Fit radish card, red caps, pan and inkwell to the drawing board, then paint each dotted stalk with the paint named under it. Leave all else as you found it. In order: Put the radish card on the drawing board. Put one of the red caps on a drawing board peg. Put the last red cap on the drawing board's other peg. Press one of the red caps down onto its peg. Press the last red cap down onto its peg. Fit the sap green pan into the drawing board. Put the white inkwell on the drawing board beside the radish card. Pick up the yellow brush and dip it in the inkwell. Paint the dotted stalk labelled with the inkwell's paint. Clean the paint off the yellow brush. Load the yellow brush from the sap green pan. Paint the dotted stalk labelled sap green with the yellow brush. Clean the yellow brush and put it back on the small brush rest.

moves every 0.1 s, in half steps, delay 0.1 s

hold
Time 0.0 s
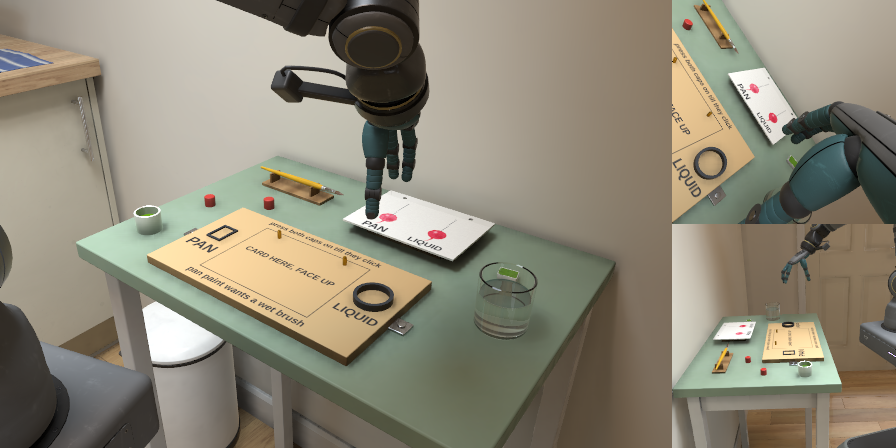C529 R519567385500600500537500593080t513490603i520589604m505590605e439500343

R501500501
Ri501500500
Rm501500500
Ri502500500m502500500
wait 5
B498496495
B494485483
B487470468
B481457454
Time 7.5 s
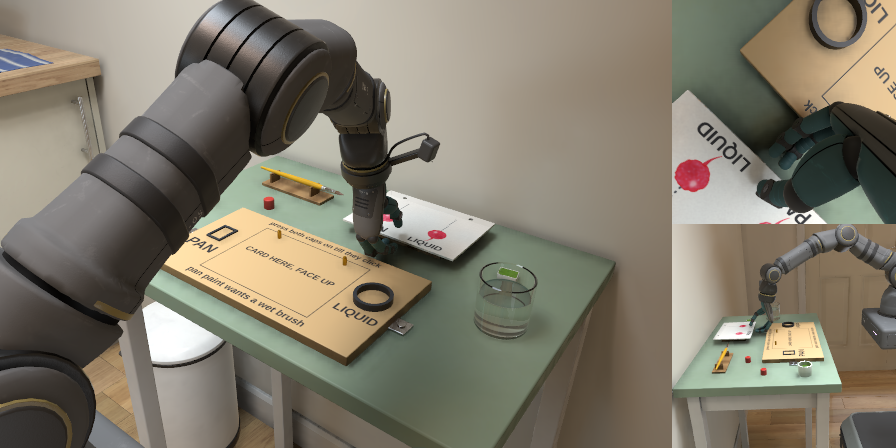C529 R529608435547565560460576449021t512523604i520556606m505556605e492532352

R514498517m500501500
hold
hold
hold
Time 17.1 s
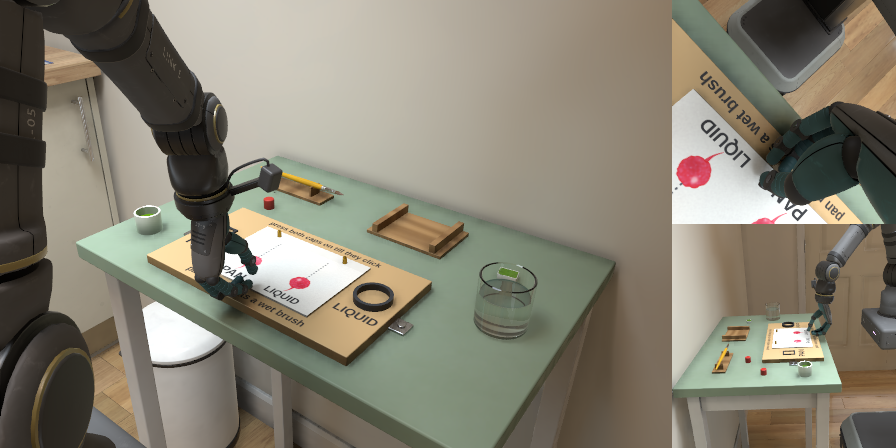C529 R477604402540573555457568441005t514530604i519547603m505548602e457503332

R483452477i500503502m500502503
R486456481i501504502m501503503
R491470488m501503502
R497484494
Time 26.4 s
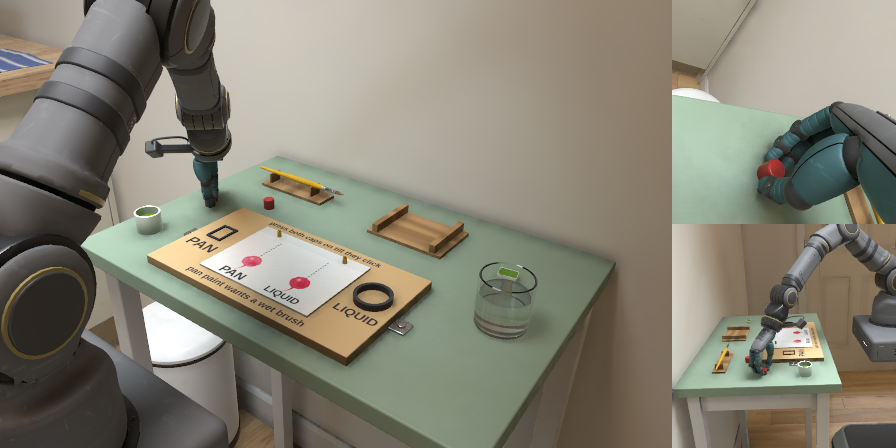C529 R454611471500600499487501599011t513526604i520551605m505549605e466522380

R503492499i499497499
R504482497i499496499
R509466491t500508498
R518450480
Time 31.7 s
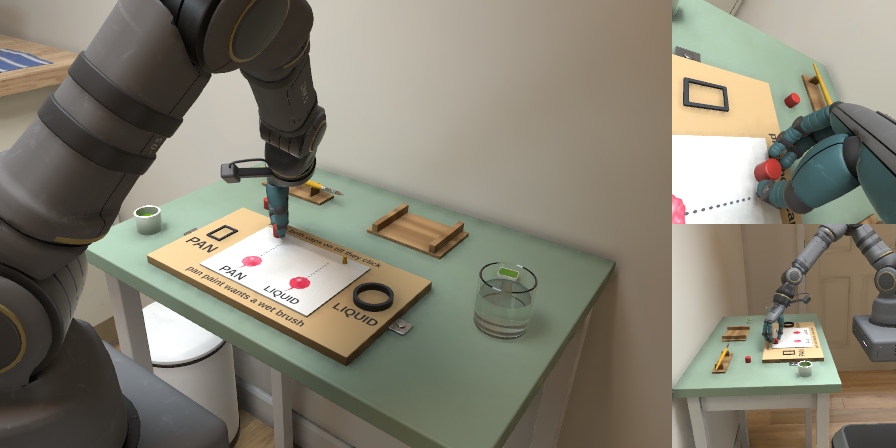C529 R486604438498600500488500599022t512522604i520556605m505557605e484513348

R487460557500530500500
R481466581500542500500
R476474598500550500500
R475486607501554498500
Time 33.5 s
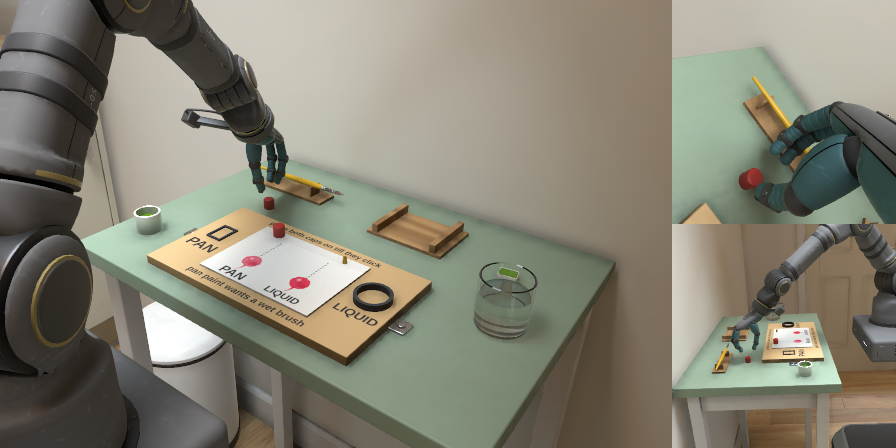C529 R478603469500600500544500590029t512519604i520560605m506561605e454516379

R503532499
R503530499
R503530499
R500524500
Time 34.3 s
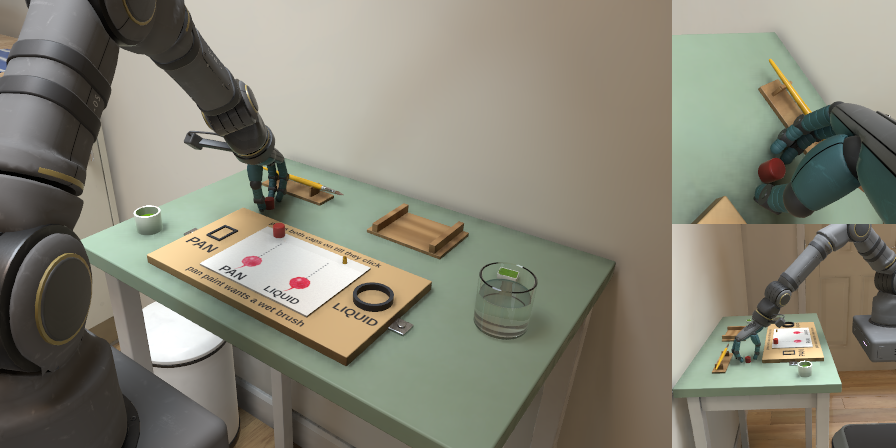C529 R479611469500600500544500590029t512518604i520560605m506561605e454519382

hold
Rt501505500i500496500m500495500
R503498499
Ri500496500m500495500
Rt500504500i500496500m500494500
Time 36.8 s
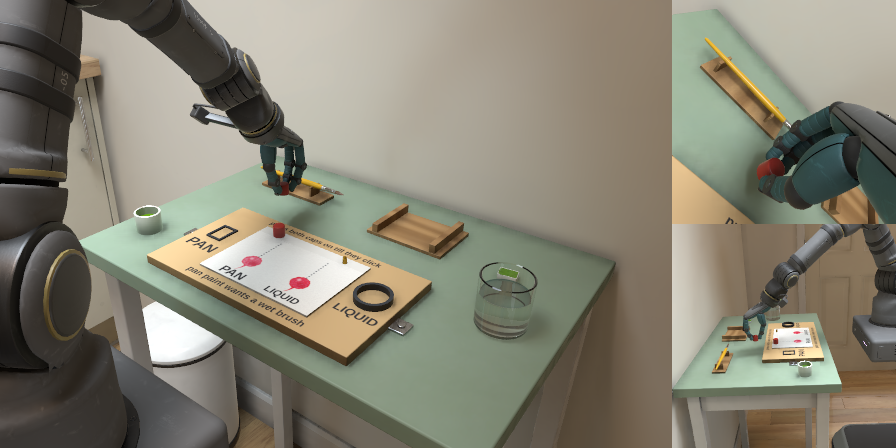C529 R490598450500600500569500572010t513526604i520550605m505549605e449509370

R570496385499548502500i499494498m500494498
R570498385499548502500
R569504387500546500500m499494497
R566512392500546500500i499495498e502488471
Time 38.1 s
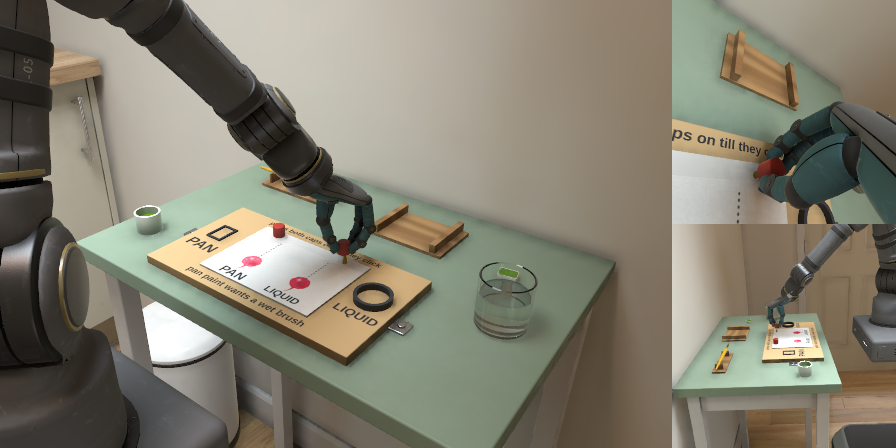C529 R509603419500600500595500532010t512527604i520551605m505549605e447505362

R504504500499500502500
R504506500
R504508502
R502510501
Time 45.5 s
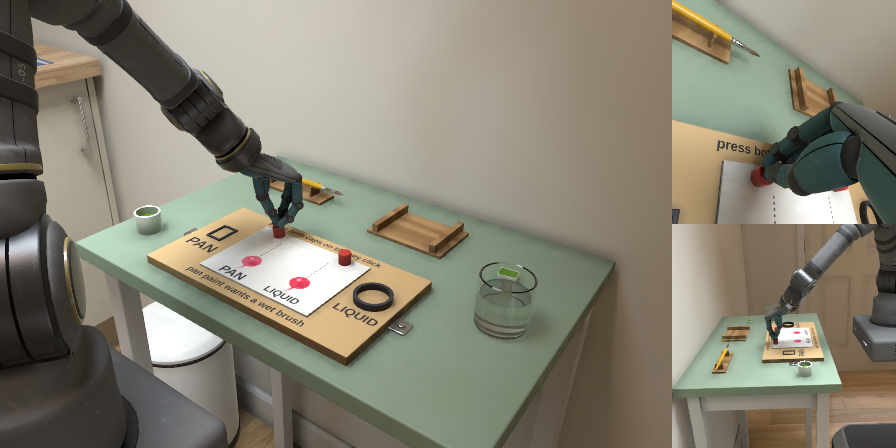C529 R485604438500600500595500532000t513538604i521543606m505541604e439509369

Rm500497499
R503528499t500507498i498495498
R503518499
R503502499t501509497i498495498m500496499
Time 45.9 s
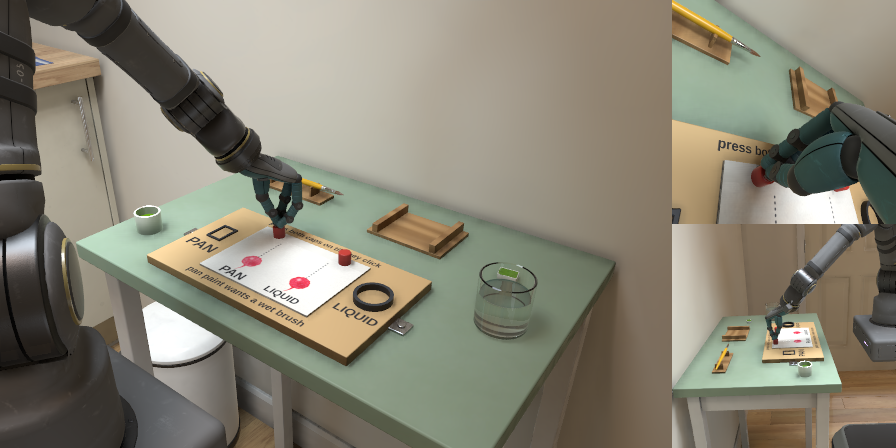C529 R485604438500600500595500532000t513538604i521542606m505541604e439509369

R503488499t501509497
R503472499t501510496i497493497m499495498
R503466499t500508497i498494498m499496498
R503472499i498495498
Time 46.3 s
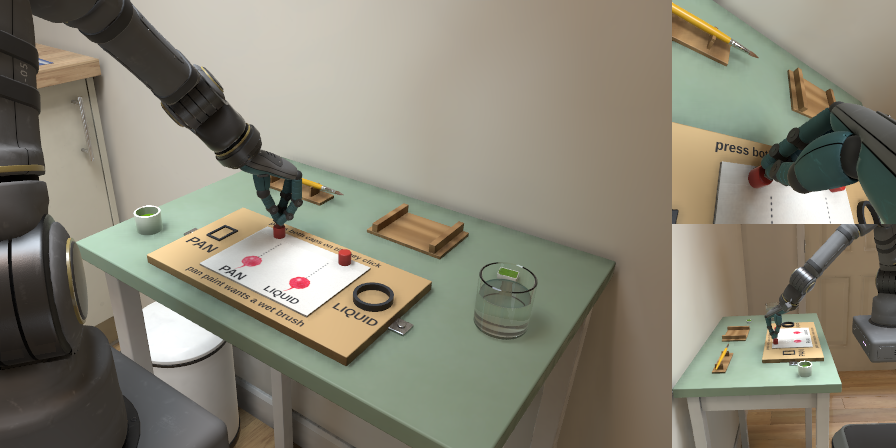C529 R485600438500600499595500532000t513539604i520542606m505541605e439508367

Rt501508497i498494498
Rt501506498i498495498m500497498
Rt501506498i499497499m500497499
R501500498m500498499
Rt501506498
Rt500501500i500499500m501500500
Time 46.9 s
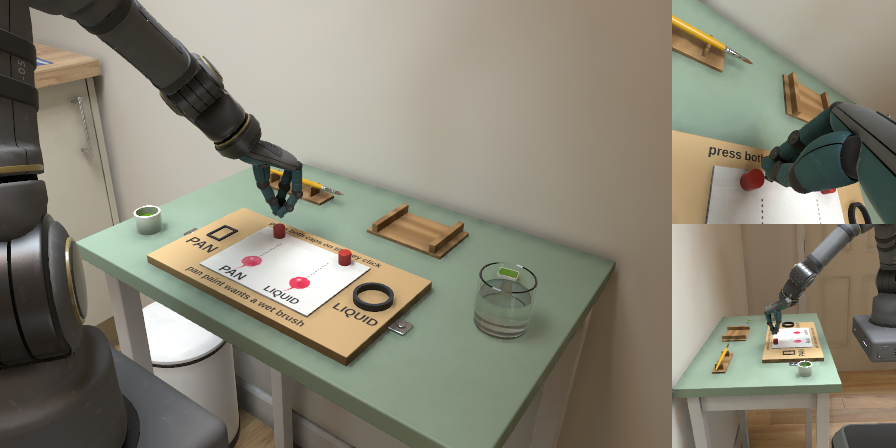C529 R485599438500600499595500532000t513537604i520542606m505541605e440507366

Rm500501500
Rt500501499i500499500
Rt500501499i500499500
hold
Rt500503499i499498499m500499499
R503498499m500498499
R521492495500506500500t500499500i500501500m500502500
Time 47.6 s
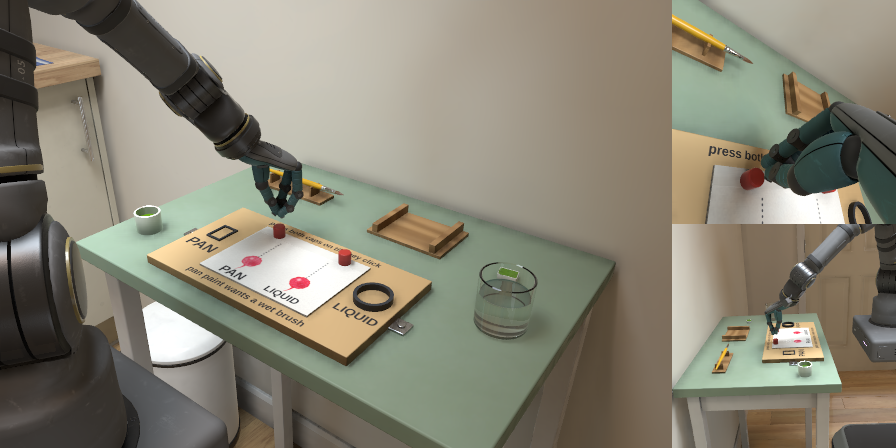C529 R485599438500600499595500532000t513537604i521542606m505542605e440507366

R545484488500514500500t499487501i501512501m500513501
R581480481501524498500t499476501i501522501m500520502
R612480470501532498500t500476501i500522500m500521501
R633484466501536498500t500483500i499515499m500515500
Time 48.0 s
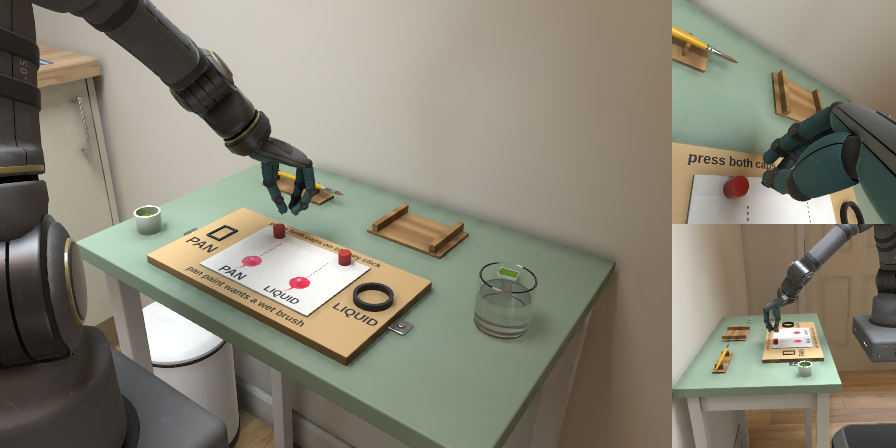C529 R493597436500600500597500524020t512523605i522556607m505556606e442507367

R642490462501538498500t500493500
R645496461499538497500t500498499i499502499
R647500462499538497500
R648500463499540497500
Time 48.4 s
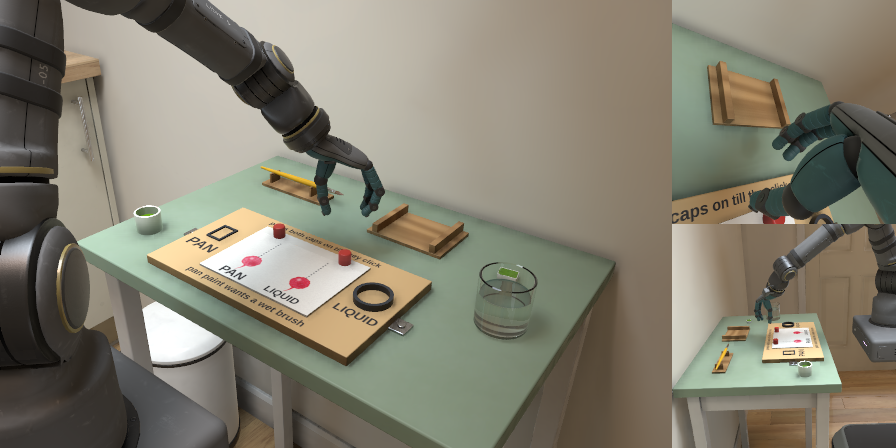C529 R516595430501600499600499503041t512513605i520566605m505567606e449511373

R651500462501540498500
R650500459501540498500
R647500460499540497500
R641508463499540497500
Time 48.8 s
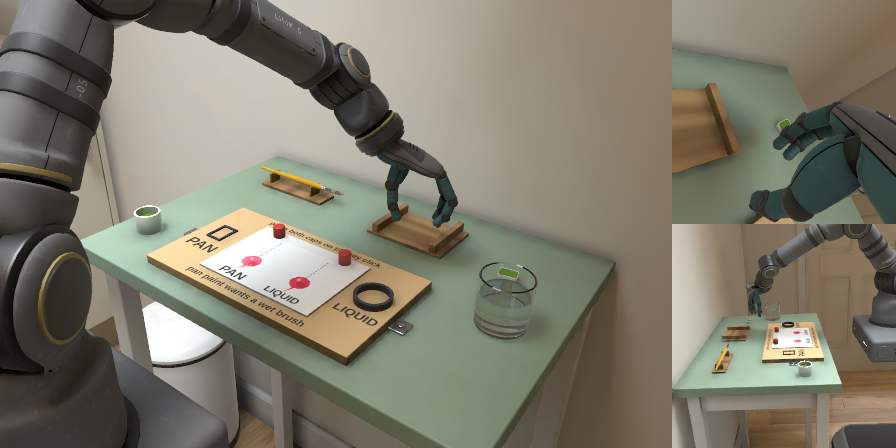C529 R540595424501600499598498481041t513512604i520566605m505567606e461519379

R633520466499538497500
R612536470502536496500
R588546477502530496500
R556540485502520496500
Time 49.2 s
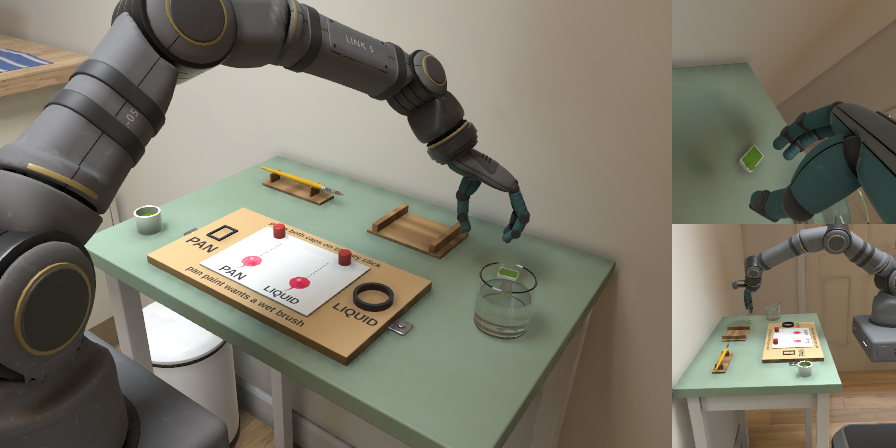C529 R561599419502600498592497460041t513512604i520566605m505567606e474532384

R529524493501510498500
hold
hold
hold
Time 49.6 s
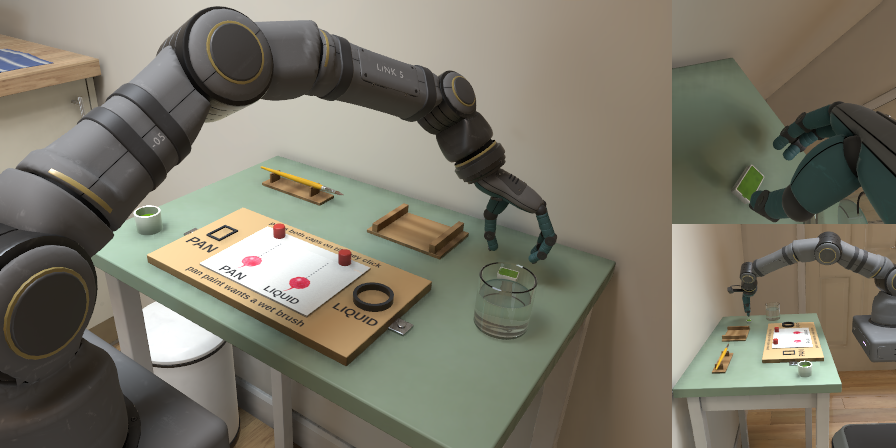C529 R566603417503600499589497454041t513512604i520566605m505567606e478536385

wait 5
R500506500
R498512499500502500500
R498522499
R499526497
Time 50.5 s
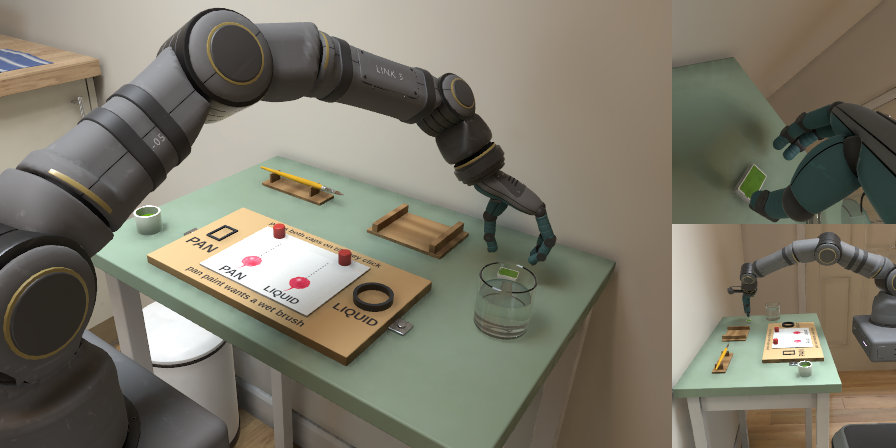C529 R566604417503600499589497454041t513512604i520566605m505567606e477537385

R499530497500502500500
R499530497
R500528500500502500500
R500524500
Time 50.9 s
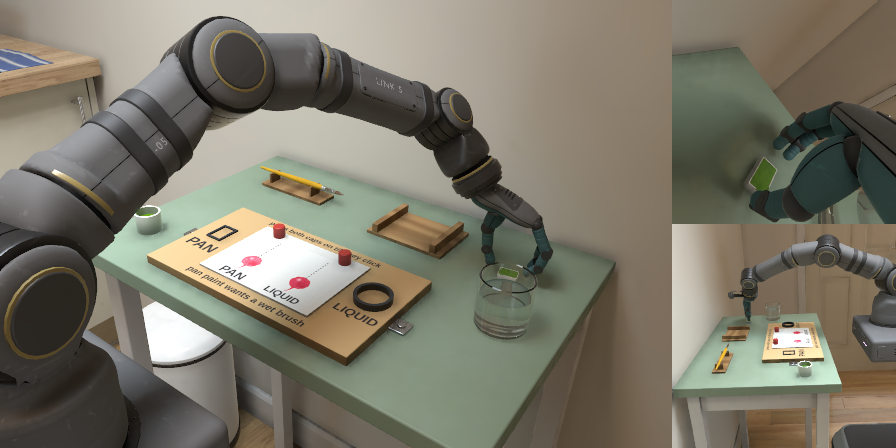C529 R565609417503600499588497453041t513512604i520566605m505567606e478539386

R500516500
R501508498
hold
hold
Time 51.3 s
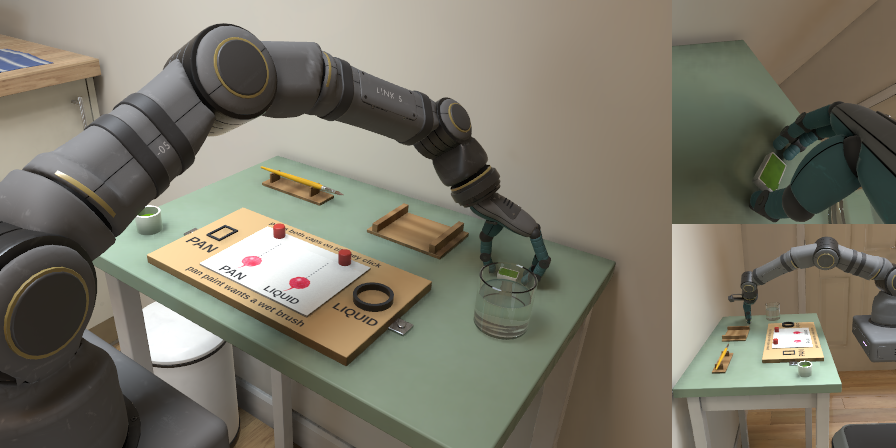C529 R565612417503600498588497453041t513512604i520566605m505567606e478540386

hold
Rt500503500i500497500m500496499
Rt500506500i500495500m500494499
Rt500505500
Rt500504500i500495500m500495500
Rt500504500i500495500m500495500
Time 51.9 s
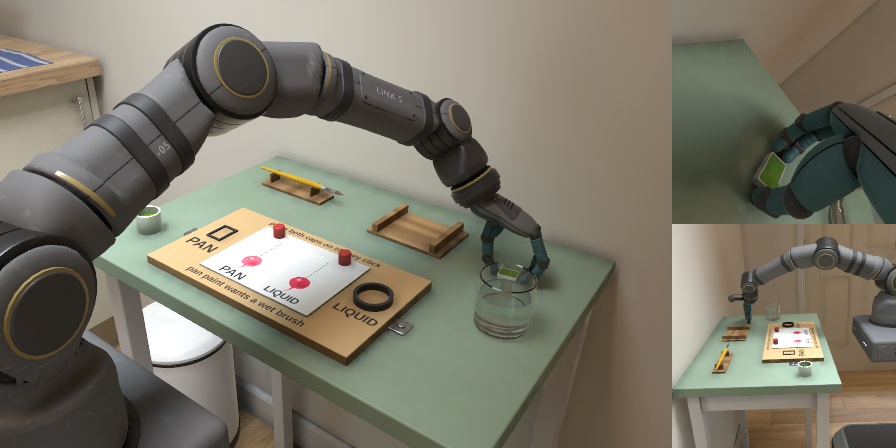C529 R565612417503600498588497453032t513517604i520562605m505561605e478540386

Ri500495500
Rt500504500i500495500m500495500
Rt500501500i500499500m500499500
Rt501506499i499498499m500498499
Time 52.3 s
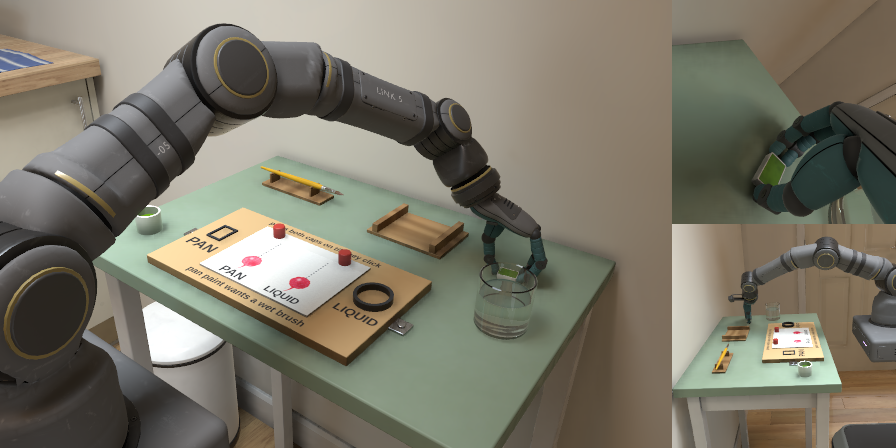C529 R565611417503600498588497453027t513518605i520558606m505558606e478540386

Rt501512497i499497499m500496498
R500498500t501513497i499495499m500495498
R498488499t501513497i499494499m500494498
R493476501500498500500
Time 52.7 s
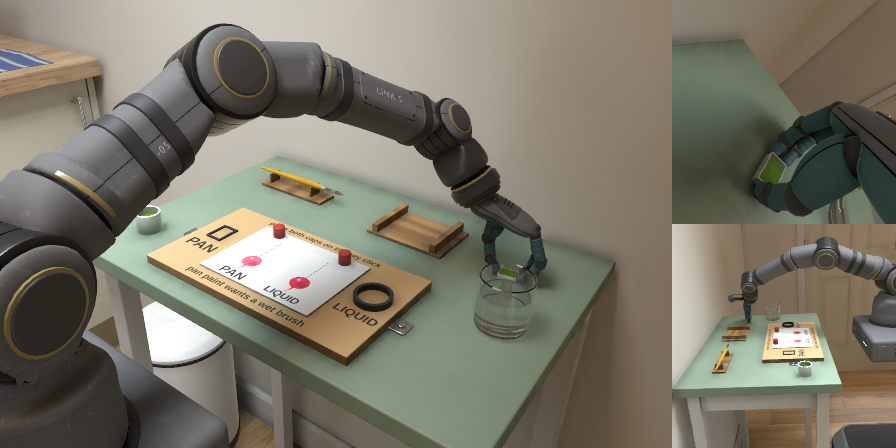C529 R565611417503600498588497453025t513520604i520558605m505558605e478540386

R479460505500490500500
R461448508500482500500
R435448514500470500500
R409456521500462500500
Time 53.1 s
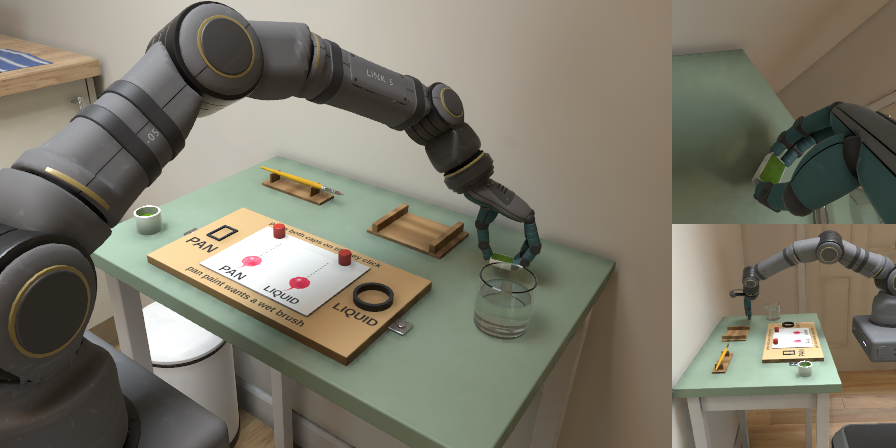C529 R560604418503600499592496460025t513520604i520558605m505558605e473532385

R388472525499454502500
R375486527499452502500
R373494528499452502500
R373498528500452500500
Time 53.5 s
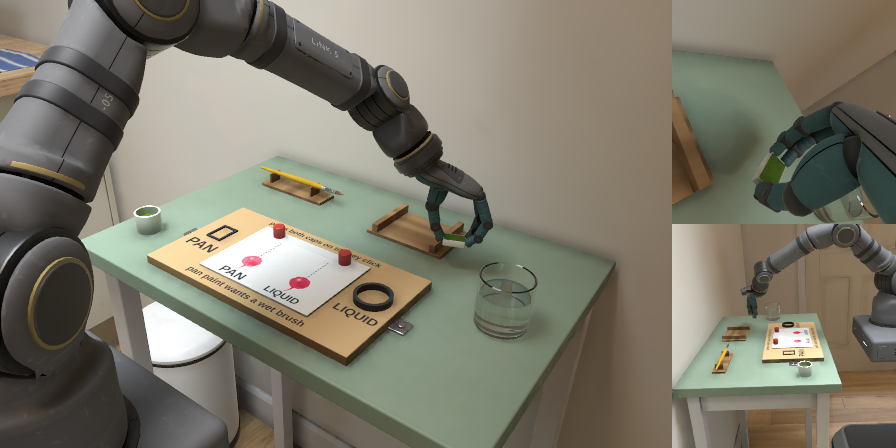C529 R541601423504600499599496485025t513520604i520558605m505558605e459519380

R373500528500450500500
R370500529499450502500
R370500529499450502500
R373500528499450502500
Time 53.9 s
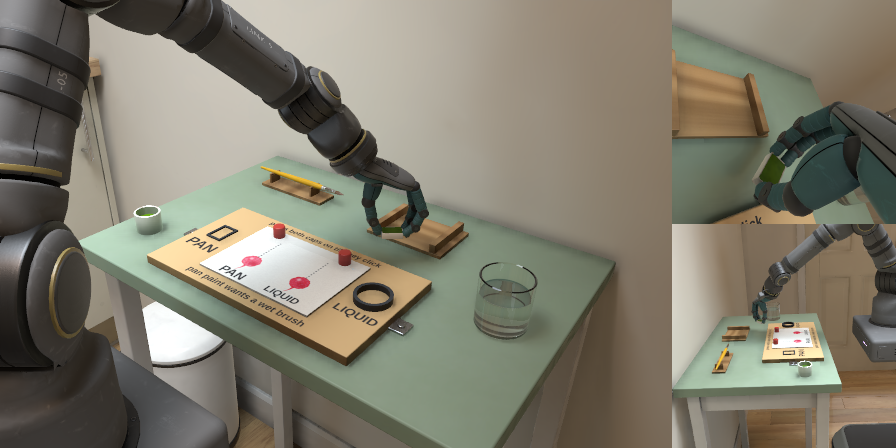C529 R520600428504600500599496513025t513520604i520558605m505558605e448511373

R375500527500452500500
R375500527499452502500
R373500528499452502500t500511497
R372500530501450503500
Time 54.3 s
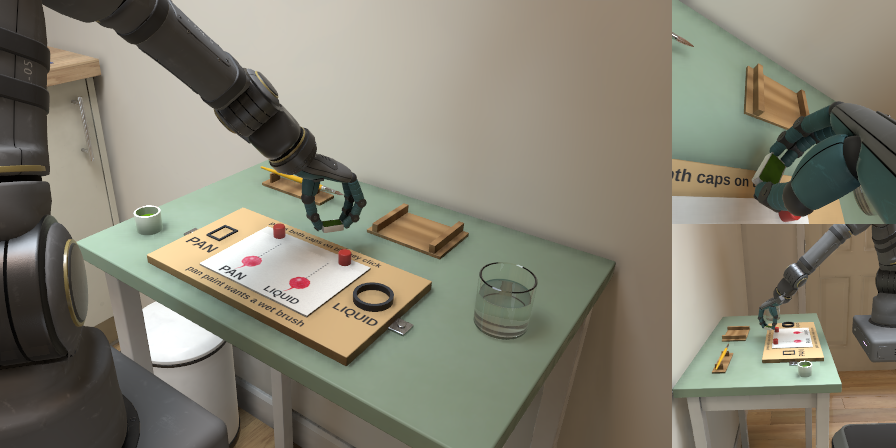C529 R500600432504600501592496539025t513520604i520558605m505558605e441507366

R372500530502450501500
R373500528502450501500
R375506527500452500500
R384514525499452502500
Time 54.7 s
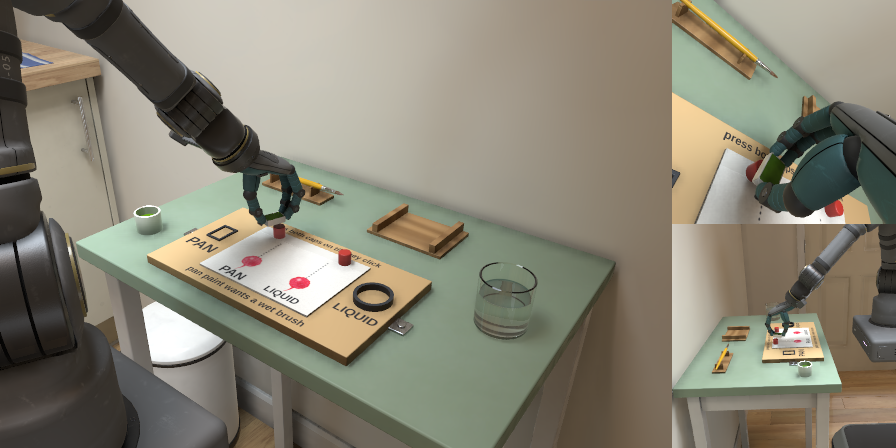C529 R479601437503600503577496563025t512520604i520558605m505558605e437505361

R403524522499458502500
R425530516499464502500
R454526509
R477514504500488500500
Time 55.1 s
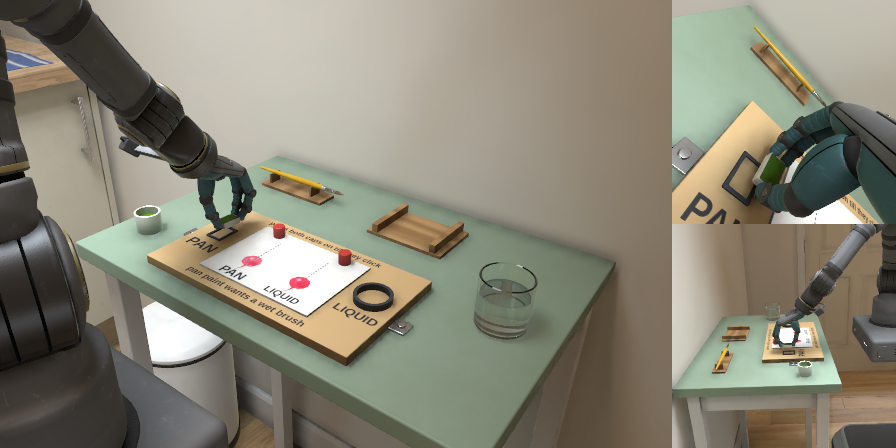C529 R465605440502600502562497578025t512520604i520558605m505558605e434506361

hold
hold
R503500499
hold
R504502500503500499500
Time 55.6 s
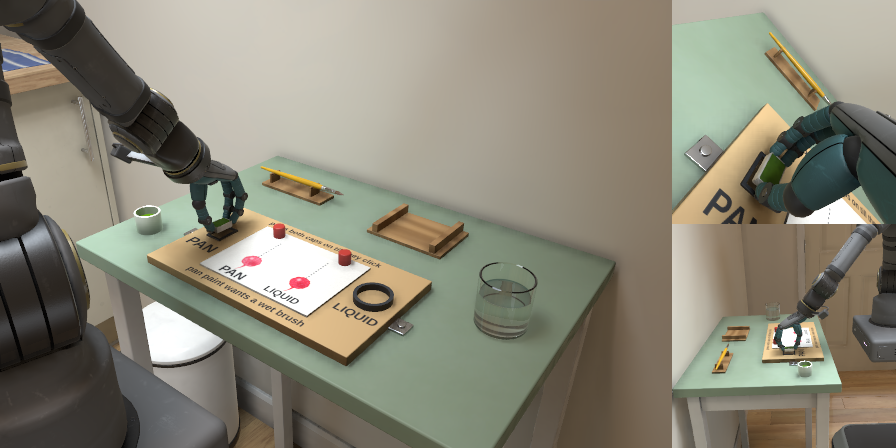C529 R464606440502600503561496579025t512520604i520558605m505558605e433506362

R506506501505498498500
R506506501508498498500e465510506
R504508500
R503508499
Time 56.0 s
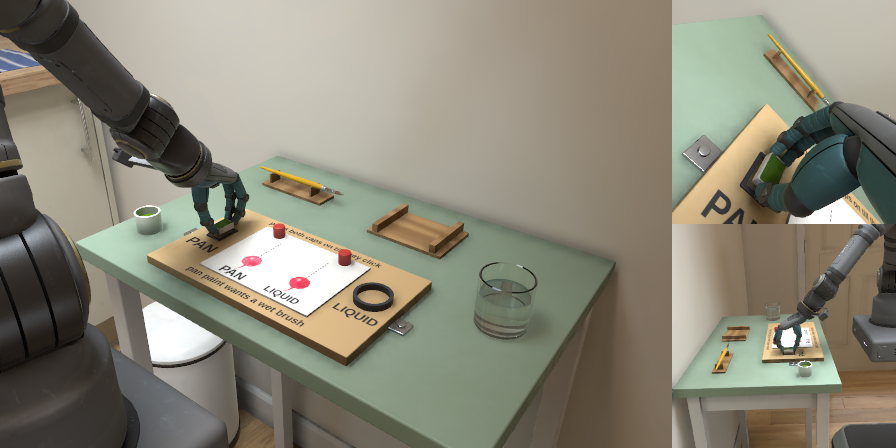C529 R464607441503600506560493580025t512520604i520558605m505558605e429507363

R503510499
R500508500
hold
R502506501
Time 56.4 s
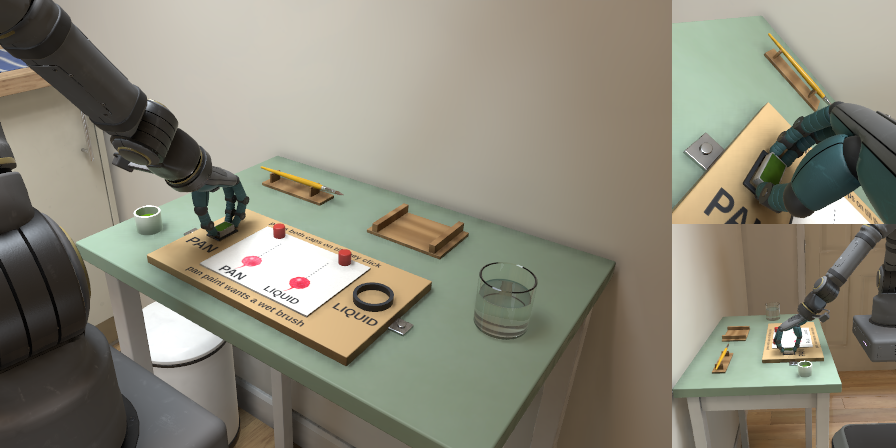C529 R464607440503600507560493580025t512520604i520558605m505558605e427508363

hold
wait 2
R502500501
R502496501
R502490501
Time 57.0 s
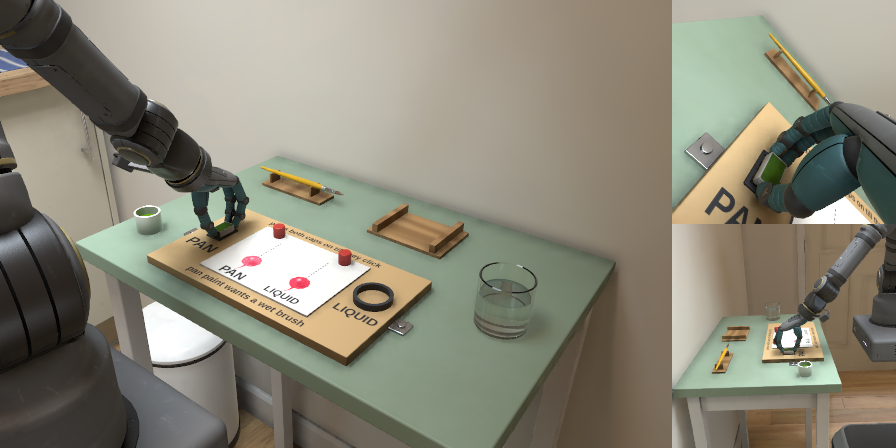C529 R464607440503600506560493580025t512520603i520558605m505558605e427508363

R502488501
R502488501
hold
hold
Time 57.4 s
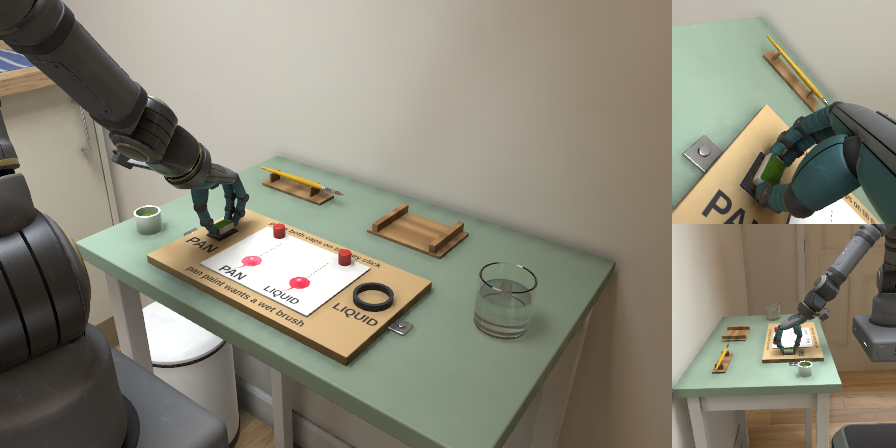C529 R464606441504600506560493580025t512520604i520558605m505558605e429507362

R503498499
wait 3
R503500499
R503502499
hold
hold
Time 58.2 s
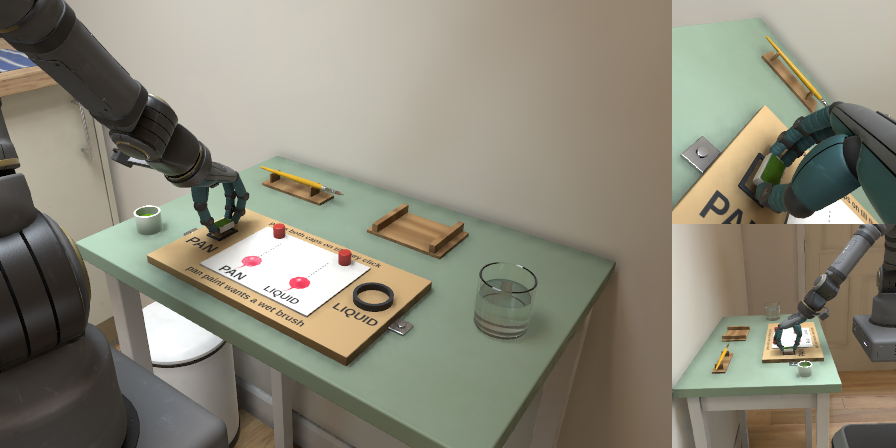C529 R464606441504600506560493580025t512520604i520558605m505558605e429507362

R503500499
hold
hold
Rt501510499i500493498m500493498
R500500500501500498500
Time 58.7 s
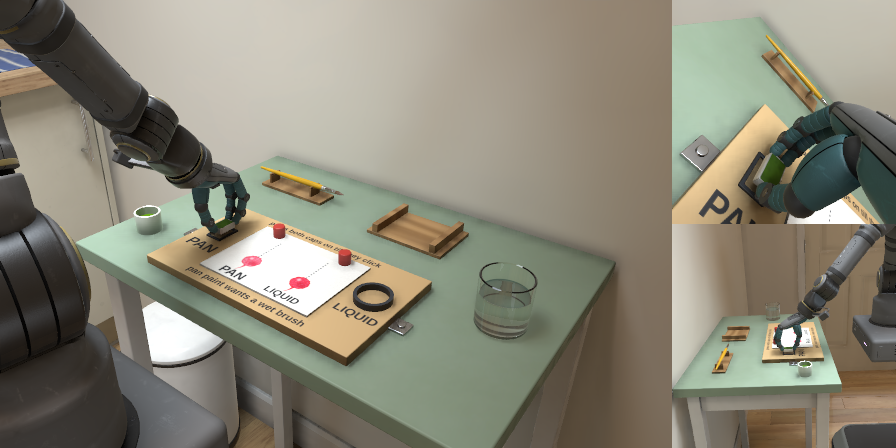C529 R465606440504600506560493580025t512520604i520558605m505558605e429507362

R498502499502500496500
R498502499503500495500t502512498i500495499
R498504499
R500506500
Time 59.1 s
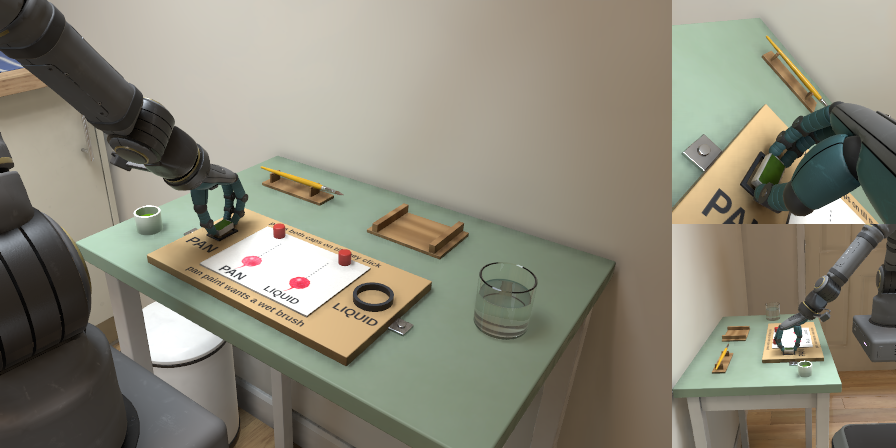C529 R464606440506600508560490580025t513519605i521557605m505557605e424509362

R500510500
R503510499
hold
hold
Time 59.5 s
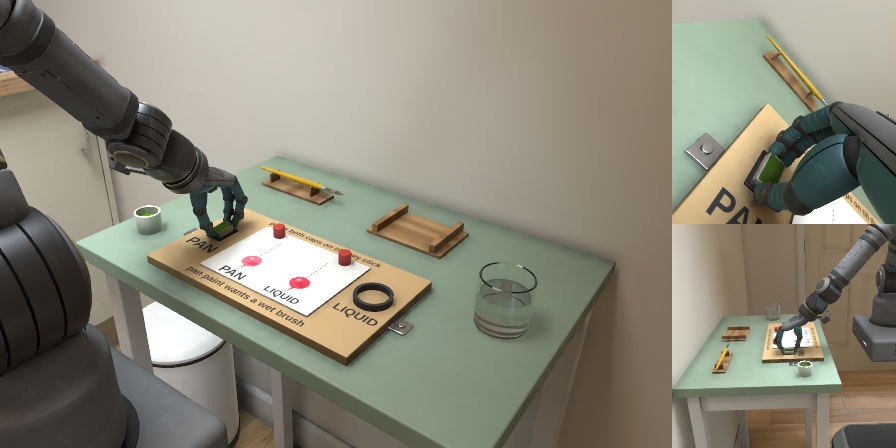C529 R464607440506599508560490580025t513519605i521557605m505557605e422510363

hold
hold
Rt500506499i499497499m500497499
Rt499500500i500499500m500499500
Rt500499500i500501500m500501500
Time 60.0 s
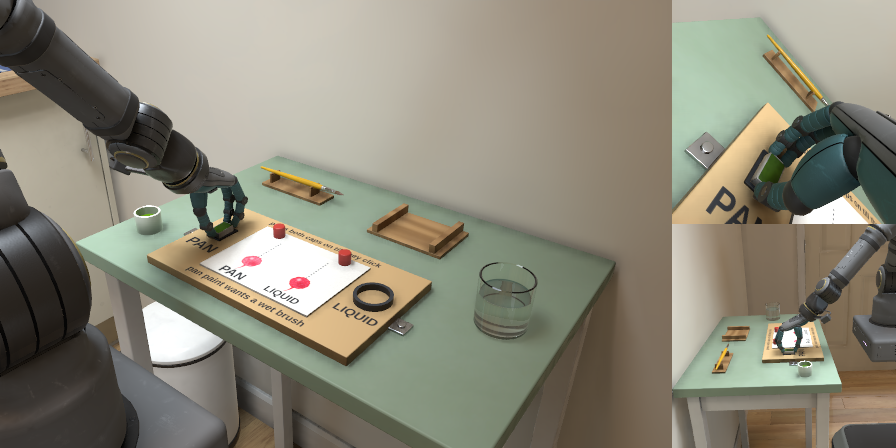C529 R464607440506600508560490579026t513520604i521558605m505558605e422510363

Rt500498500i500501500m500501500
Rt500497500i500502500m500502500
Rt500496501i500503500m500502500
Rt500494501i500504500m500504500
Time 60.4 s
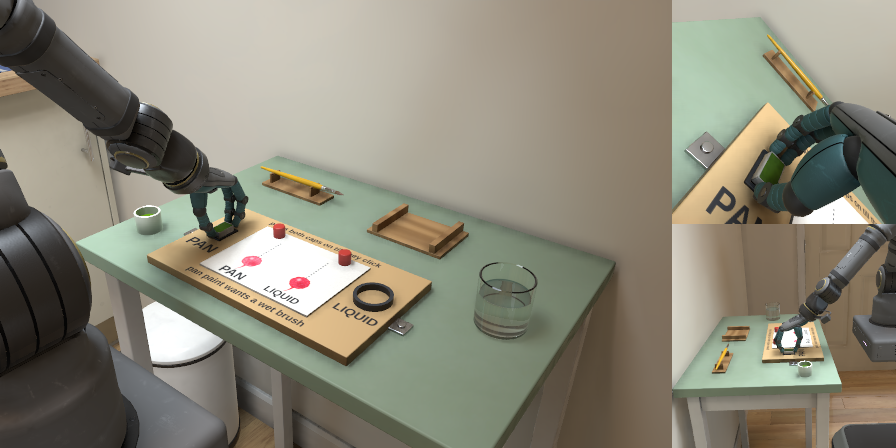C529 R464608440506600508560490579028t513519604i521560605m505560606e422510363

Rt500493501i500502500m500503500
Rt500492501
Rt499491501
R502496501t499493500
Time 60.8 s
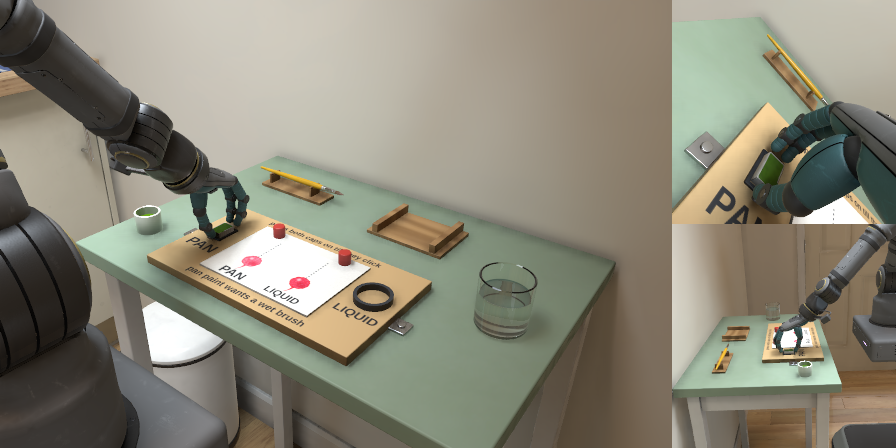C529 R464608440506600508560490579035t513516605i521563605m506563606e422510363

R500486500
R494470503500496500500
R480450507499486502500t500502500i500501500
R457442515496472503500t500504500
